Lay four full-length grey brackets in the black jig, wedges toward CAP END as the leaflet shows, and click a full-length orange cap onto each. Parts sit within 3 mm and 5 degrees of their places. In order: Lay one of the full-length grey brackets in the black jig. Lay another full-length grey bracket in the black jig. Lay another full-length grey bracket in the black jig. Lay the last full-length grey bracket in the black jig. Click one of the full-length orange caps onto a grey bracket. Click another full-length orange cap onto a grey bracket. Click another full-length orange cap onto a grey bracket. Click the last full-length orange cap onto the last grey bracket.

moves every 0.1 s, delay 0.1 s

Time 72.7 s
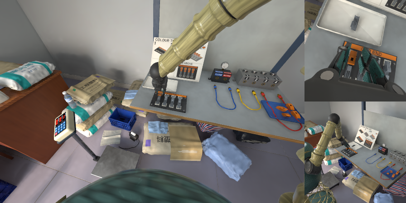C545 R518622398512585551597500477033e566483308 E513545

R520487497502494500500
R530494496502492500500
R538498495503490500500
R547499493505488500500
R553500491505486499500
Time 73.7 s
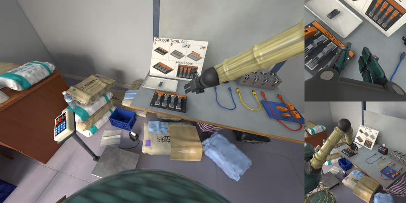C545 R568618391487577563597496526033e623486285 E513545

R566500490503486494500
R566500489502488494500
R566500489501490495500
R565500490500492496500
R566499491499494496500
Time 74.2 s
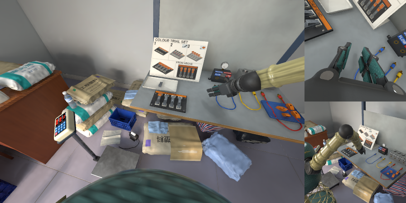C545 R604618386479576562588486546033e638487269 E513545

R566500490498497496500
R565500490497499497500e502496490
R566500490497500498500e503499493
R566500491497500499500
R565501491496501500500
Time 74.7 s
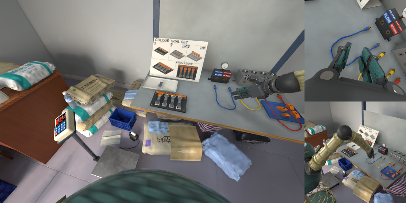C545 R640618381480579558585485550033e640486263 E513545

R565502491495501500500
R566504490495501500500
R566506490495500501500
R564507490495500502500
R561507491495501502500
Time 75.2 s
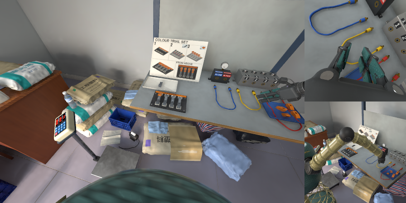C545 R676620376478583551586492551033e644492267 E513545

R554507492496501502500
R547507493496500502500
R539507494497500502500
R530506495498501501500
R520505496499501501500
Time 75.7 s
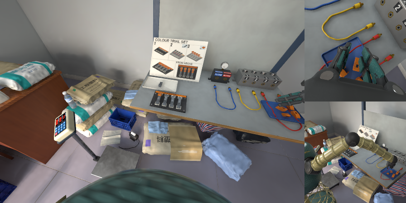C545 R700624372474585545586499551033e651503272 E513545

R513503497
R507503499499500500500e506507500
R503501500e503503499
Re501501500
hold
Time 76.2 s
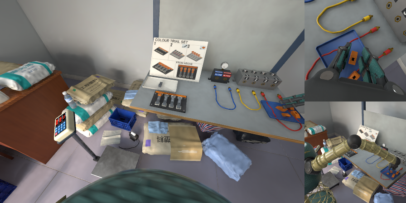C545 R704626372474586544586500551033e653506273 E513545

hold
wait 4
R498499499
hold
hold
hold
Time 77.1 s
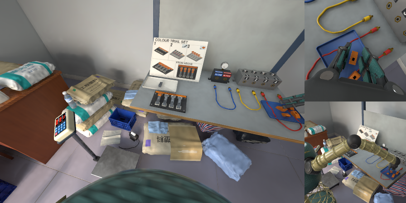C545 R704626371474586544586500551033e653505273 E513545

R500502500
R501505500500501500500
R501508500
R500510500501501500500
R500510500
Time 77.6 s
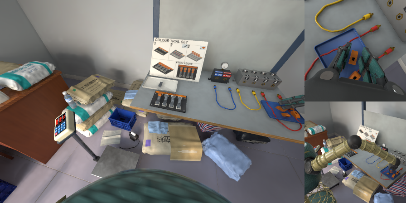C545 R704629371474586545587500550033e654507273 E513545

R500508500
R499505500
R498503500
R499501500
hold
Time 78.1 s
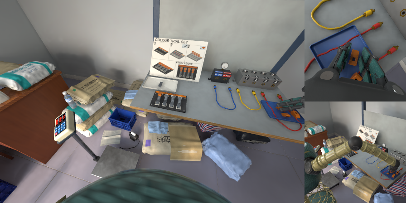C545 R704632371474585545587500550033e656509273 E513545

hold
R499500500500500499467
hold
R499499500
hold
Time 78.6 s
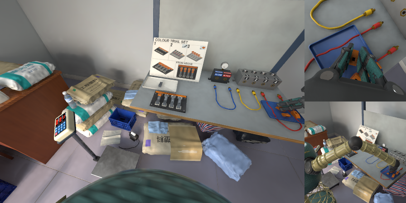C545 R704632371475586545587499550021e655509273 E513545

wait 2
R499496500
R498491500
R496480500500501500500
R493470500
R488466501500501499500
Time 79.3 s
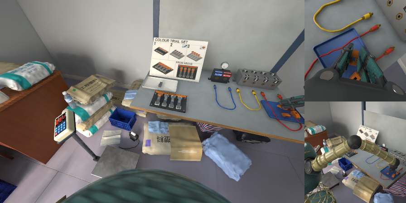C545 R703625372475585546587499549021e652504272 E513545

R483468502501502499500
R474478504502503499500
R468489505503504498500
R459496507503505497500
R452498507504506498500
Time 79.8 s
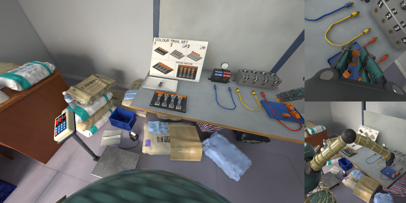C545 R688615374481584551590494543021e643492268 E513545

R445499508505506498500
R441499508505507498500
R436499510505508499500
R433498511505508500500
R433499510505507500500
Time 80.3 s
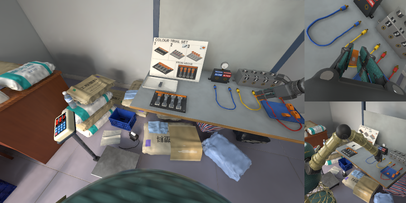C545 R656615378492579560595488529021e637483262 E513545

R433499510505507501500
R434500510504507502500
R434499510504507503500
R433499510503507504500e508509508
R433499509502508504500e500507517
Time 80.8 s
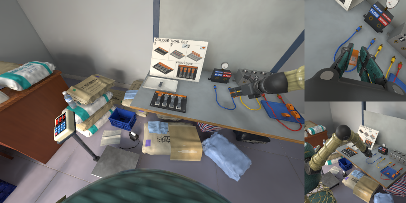C545 R620615383498575566598490514021e639485262 E513545

R433499510501507504500e492504524
R433500509500507505500e485502529
R434500510499508505500e475497533
R434500510498508504500e464494536
R433500510497507504500e453489537
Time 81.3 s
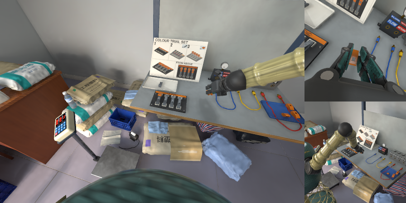C545 R585615388503575566600497499021e627484278 E513545

R433499510497507504500e445487535
R435499509496507503500e438486532
R436499509495507503500e435487527
R440499508494507502500e437490523
R445500508494507502500e444495519
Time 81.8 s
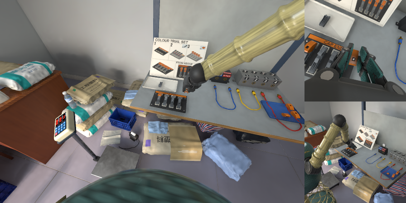C545 R550615392508581558599501485021e594477294 E513545

R453500507495506501500
R460500506496504501500
R468500504497503500500
R475501503498503500500
R483505503499502500500
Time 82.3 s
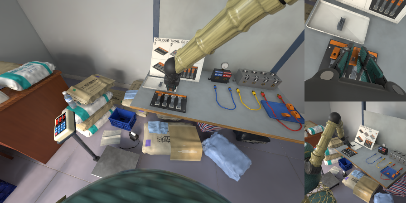C545 R530616395512585551597500476021e577478301 E513545

R489510502499501500500
R495515501
R498515501
R499510500
R500506500
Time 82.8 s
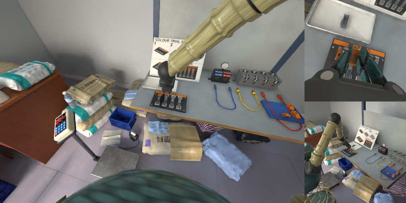C545 R527622395513585550597500475021e573481306 E513545

R500503500
R500502500
hold
hold
R499500500
R499501500
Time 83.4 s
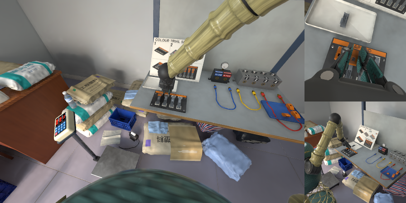C545 R527623395513585550597500475021e572482306 E513545

hold
hold
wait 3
R501500500
hold
hold
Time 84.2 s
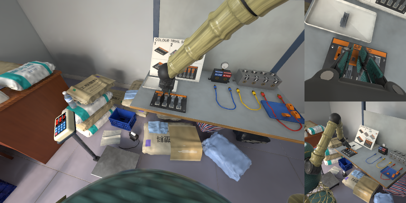C545 R527623395513585550597500475021e572482306 E513545

hold
hold
R500500500
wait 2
R500501500
R500502500
R500503500
R500504500
R500505500
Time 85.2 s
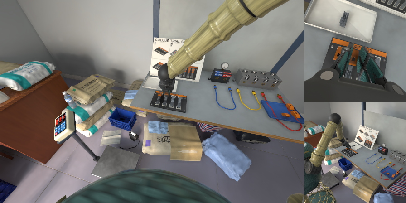C545 R527624395513585550597500475021e572483307 E513545

R500505500
R500505500
R500504500e495501502
R500503500
R500502500
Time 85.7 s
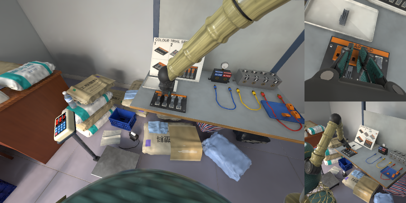C545 R527627396513585550597500475021e570484309 E513545

hold
hold
hold
R500502499
R500504500
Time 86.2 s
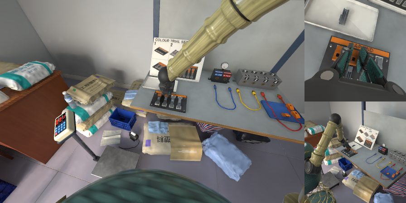C545 R527628395513585550597500475021e570484309 E513545

R500506500
R500506500
R500507500
R500510500
R500512500
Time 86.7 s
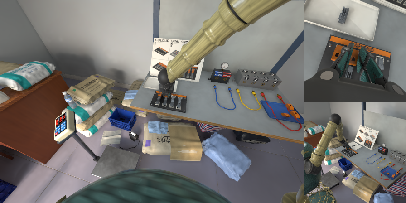C545 R527630396513585551597500475021e570485311 E513545

R500513500
hold
hold
R500507500
R500502500
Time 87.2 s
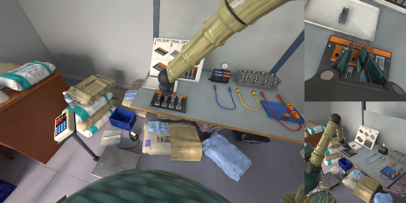C545 R527630396513585551597500475021e570485310 E513545

R500499500
R500496499
hold
R499498500
hold
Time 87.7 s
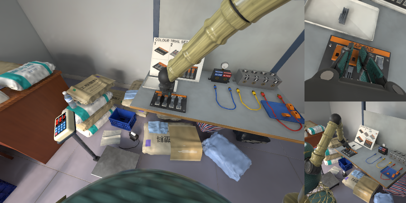C545 R527628395513585550597500475021e570484309 E513545

hold
hold
R500502500
R500504500
hold
R500501500500501500512
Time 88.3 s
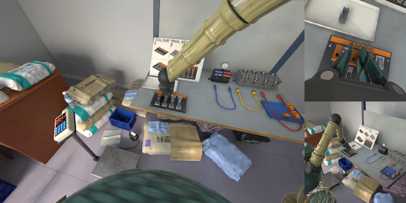C545 R527629395513585550597500475021e570485310 E513545

hold
R500500500
hold
hold
R500497500
